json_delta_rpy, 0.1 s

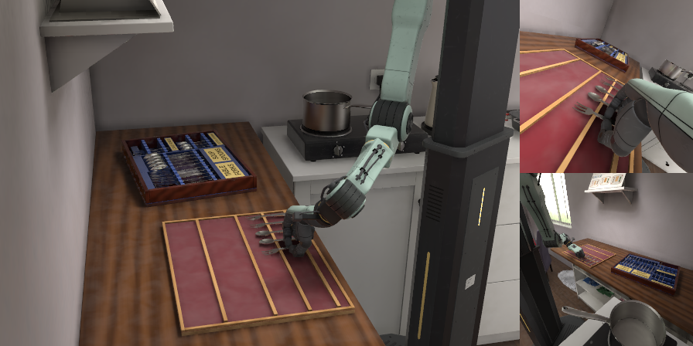R 68 458 10, 22 13 -97, 90 -41 15, 0, tips 22 44 128, 24 68 131, 8 52 80, -13 49 72. Base. Camera -924 1462 813, 68 -62 -39, -67 -74 0

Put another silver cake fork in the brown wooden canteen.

{"arm": {"position": {"x": 0.0, "y": 0.0, "z": 1.1}}}
